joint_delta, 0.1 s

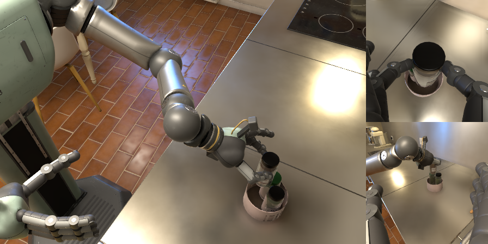R joints 6 38 23 142 -62 1 166, 479 -151 318, 61 79 -7, 79 -61 2, 126, tips 0 -75 145, 23 74 147, 0 74 147, -23 74 147. L joints 54 20 -53 95 6 -95 153, 741 146 191, 75 34 -56, 43 -90 2, 37, tips 0 29 144, 23 -78 145, 0 -26 146, -23 -79 145. Torso joints 784. Camera 770 -284 808, -32 56 -77, 87 49 -1

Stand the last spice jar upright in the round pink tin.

L494506486496506512509485t500483495i500499500m500524492r500500500
